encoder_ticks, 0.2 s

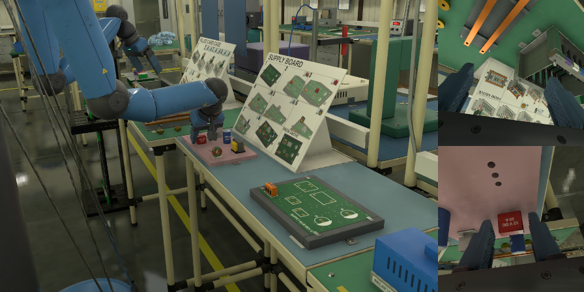R joints -15 8 81 37 -78 -75, 483 26 35, 5 62 -79, -100 8 0, 46. L joints 23 -7 135 0 -98 1, 430 364 214, 47 19 -86, -40 92 -1, 94. Torso joints 741. Camera -10 -1148 468, 40 85 -34, 90 -44 -4
1878,2142,2973,2464,1164,1195,46,2311,1971,3582,2051,938,2055,94,741

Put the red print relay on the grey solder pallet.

1878,2142,2972,2464,1165,1195,6,2311,1971,3582,2051,938,2055,94,741
